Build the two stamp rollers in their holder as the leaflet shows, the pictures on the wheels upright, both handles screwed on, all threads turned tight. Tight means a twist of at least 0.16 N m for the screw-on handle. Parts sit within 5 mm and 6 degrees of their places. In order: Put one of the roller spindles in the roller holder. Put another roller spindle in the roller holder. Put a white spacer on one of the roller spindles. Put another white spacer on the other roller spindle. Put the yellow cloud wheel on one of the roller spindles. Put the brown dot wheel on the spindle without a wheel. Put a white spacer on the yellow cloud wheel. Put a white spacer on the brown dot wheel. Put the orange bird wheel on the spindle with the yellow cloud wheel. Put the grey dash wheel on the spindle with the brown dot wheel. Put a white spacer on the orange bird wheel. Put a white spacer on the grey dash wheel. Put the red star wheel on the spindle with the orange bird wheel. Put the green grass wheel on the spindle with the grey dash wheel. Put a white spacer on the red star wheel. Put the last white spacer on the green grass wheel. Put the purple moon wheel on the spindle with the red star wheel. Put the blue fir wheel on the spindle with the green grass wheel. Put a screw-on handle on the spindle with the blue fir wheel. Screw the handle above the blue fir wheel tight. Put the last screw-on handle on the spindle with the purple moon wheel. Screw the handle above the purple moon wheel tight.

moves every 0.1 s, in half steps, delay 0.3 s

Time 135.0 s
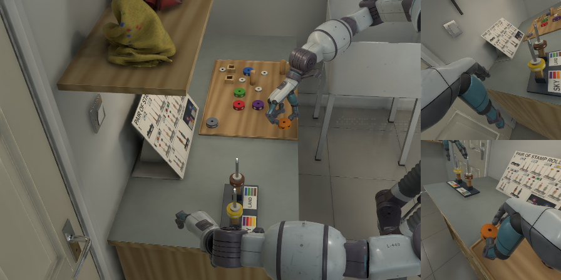C543 R556790587510592463408495462024t525527633i525588636m509556579e661728695 L480771438484597521558526423119t522514652i530370654m506370654e610709385

R468448370e402560415
R462448373e397550409
R457450375e396540402
R450456376e396532396
R444458376501502502500e396522392
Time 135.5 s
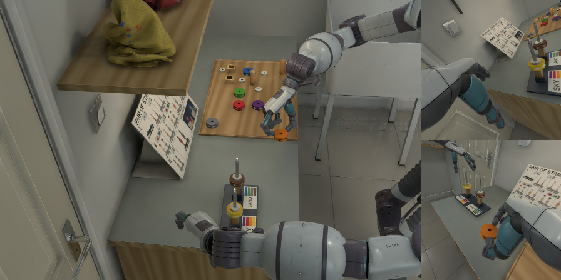C543 R548776554511592463408496462024t525528633i525588636m509556579e639744677 L480772438485597521558526423119t522514652i530370654m506370654e610709385

R438460378
R433462381
R426466386
R421468388
R417472389e421474388
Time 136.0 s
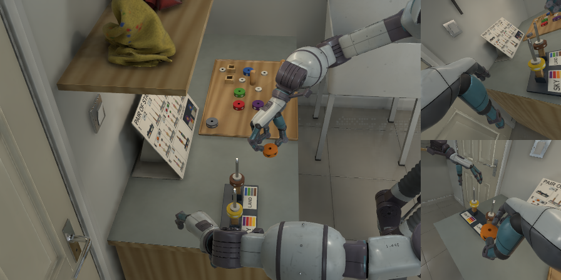C543 R534765523510593464407496463024t525528633i525588636m509556579e612751651 L479772438485597521558526423119t522514652i530370654m506370654e610709385

R413474391e426466390
R414476397
R422478407
R440484430
R462488455
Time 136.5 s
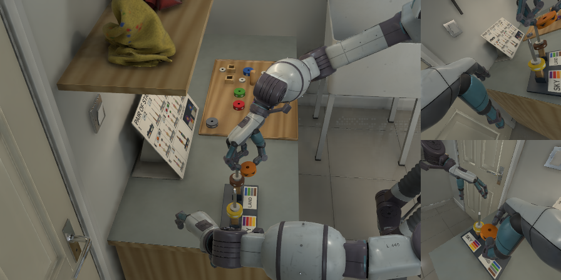C543 R514757494511593464407496462024t525528633i525588636m509556579e590746621 L479772438484597521558526423119t522514652i530370654m506370654e610709385

R482496482
hold
Rt499505499i501493498
Rt499502499i501495498
hold
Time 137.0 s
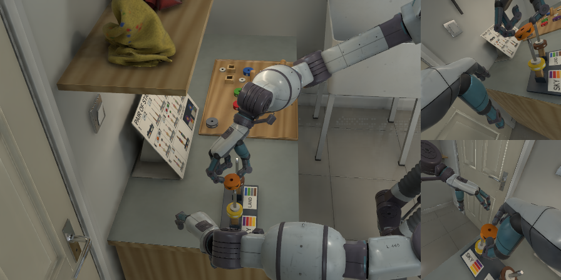C543 R503754480510593464407496463024t525528633i525588636m509556579e581740603 L479772437484597521558526423119t522514652i530370654m506370654e610709385

hold
Rm500500501
R500500500
hold
hold
R508502488498500510500
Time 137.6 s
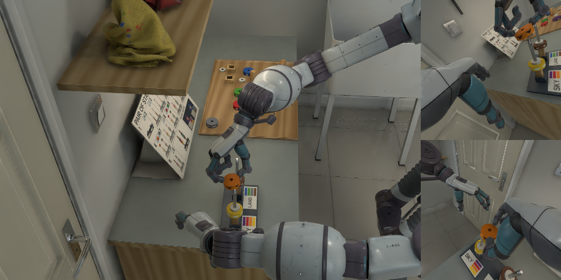C543 R503754481510593463407495463024t525528633i525588636m509556579e582740603 L480772438484597521558526423119t522514652i530370654m506370654e610709385

R514506477494500518500
R517512478494500516500t500503499i501494498
R508512488496500510500
R503518497m500500499
R500526500
R500544500e510514504
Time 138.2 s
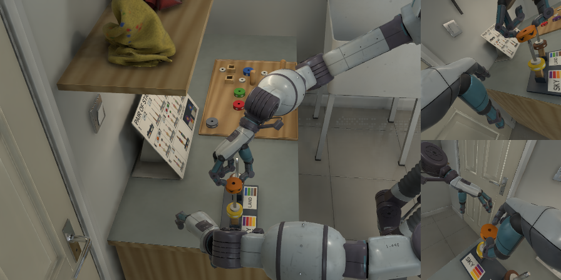C543 R504755477502592461408487463024t525527633i525588636m509556580e584744603 L480772438485597521558526423119t522514652i530370654m506370654e610709385

R500560500e514518503
R501572502e520526502
R500570500e522526500
R500556500
R500540500
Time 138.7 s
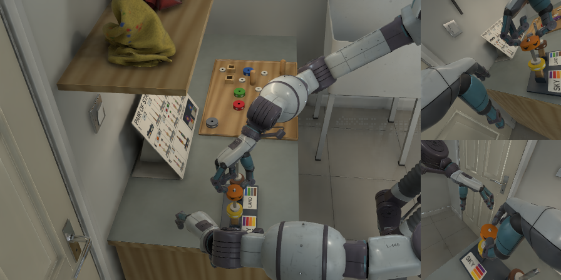C543 R505764477500592461408485463024t525527634i525588636m509556579e587748604 L479772438484597521558526423119t522514652i530370654m506370654e610709385

R501518502
R501508502
hold
hold
Ri501495498
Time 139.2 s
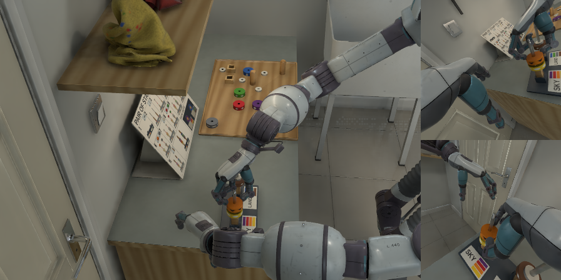C543 R505777477500592460408484463024t525527634i525588636m509556579e591752604 L479772438484597521558526423119t522514652i530370654m506370654e610709385

Rt500501500i500498500
R500498500t500499500i500501500
hold
Rt500498500i500502500
hold
Rt500496502i499505501m500499506
Rt498495505i498506505m500498509
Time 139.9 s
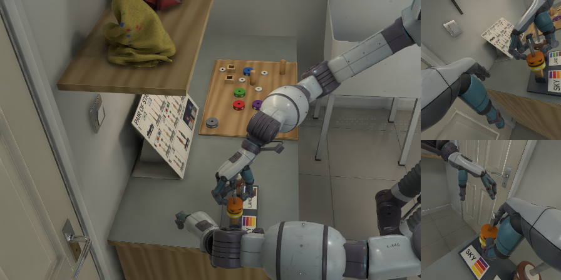C543 R505777477500592460408484463025t525527634i525589636m509556579e591752604 L480772438484597521558526423119t522514652i530370654m506370654e610709385

Rm500498509
Rm500500507
Rm500500505
Rt500500501m500500504
R500496500
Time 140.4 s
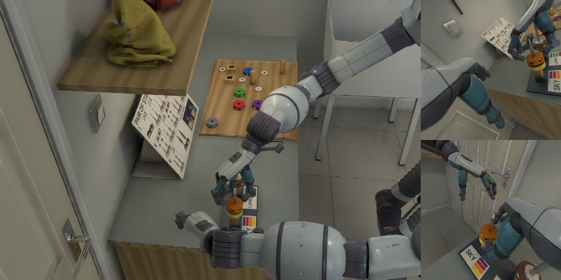C543 R505777477500592460408484463033t523521638i523595640m509554587e591752604 L480772438484597521558526423119t522514652i530370654m506370654e610709385

R500476506
R499454518
R497430545499506498500
R495420571499512498500
R491422599499520498500e499480565
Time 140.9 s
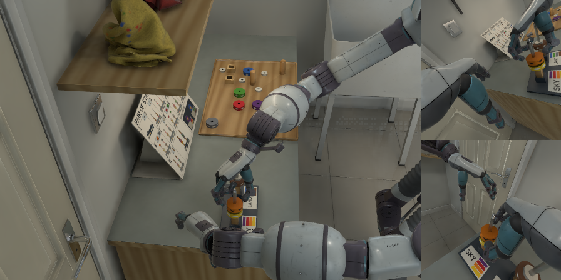C543 R505775477500592460408484463034t523521639i523596641m509554592e591752604 L479772438484597521558526423119t522514652i530370654m506370654e610709385

R489434613501526497500e507484573
R488446622500530496500e514488574
R487456625500530496500e519492572
R487470629500530496500e526496572
R487484631500532496500e532498571
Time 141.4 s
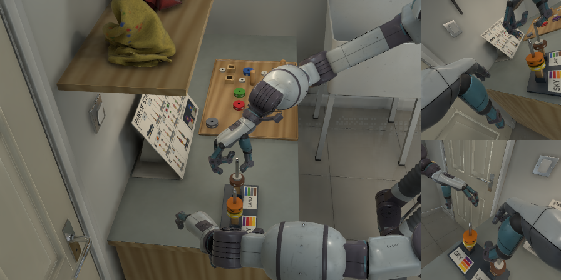C543 R503757497496592460404485476034t523521639i523596641m509554592e590748618 L480772438484597521558526423119t522514652i530370654m506370654e610709385

R488500633500532496500
R486514634500532496500
R487530631500532496500
R488542626501532497500e550512557
R487554620501530497500e551512555
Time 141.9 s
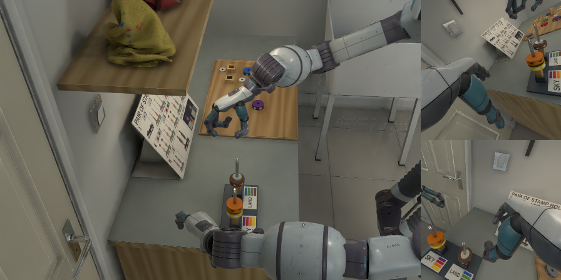C543 R499750529488591461401488503034t523521639i523596641m509554592e598747636 L479772438484597521558526423119t522514652i530370654m506370654e610709385

R488564618501530497500e552514548
R489568615500530496500e553516539
R489568613501530497500e551514535
R489568613501528497500e548514532
R489570613501528497500e546514528
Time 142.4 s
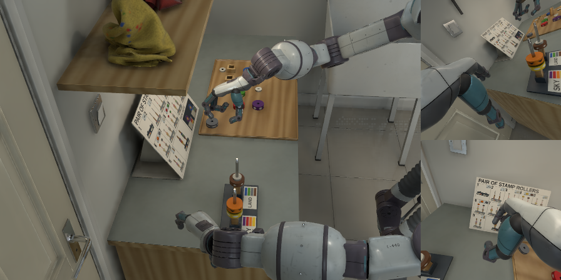C543 R496761561481592465405491529034t523521639i523596641m509554592e611751650 L480772438484597521558526423119t522514652i530370654m506370654e610709385

R487570614499530498500e542512524
R488568611499530498500e538510519
R491566608501528497500e532510515
R491560597501524497500e526508511
R493544572502518499500e518506508
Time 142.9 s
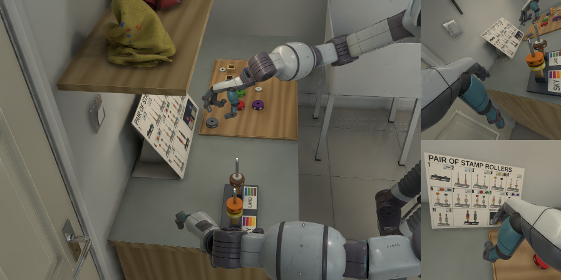C543 R493778590475592470415494552034t523521639i523596641m509554592e623754658 L479772438484597521558526423119t522514652i530370654m506370654e610709385

R495528545502512499500
R500514520
hold
R500500500
R499500498500502500500
